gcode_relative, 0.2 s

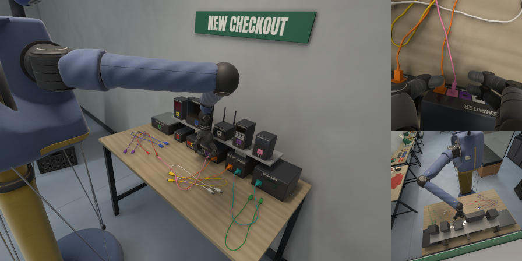R 746 -388 66, 1 -9 -100, -9 99 -9, 45, tips 0 -37 160, 15 31 160, -15 30 160. Base. Camera -145 -1050 787, 68 58 -45, 67 -74 6

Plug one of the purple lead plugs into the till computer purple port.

G91 G1 X-27.0 Y13.6 Z20.3 A3.6 B0.2 C6.1 S41.5
M100 (thumb) 0.0 1.0 0.5
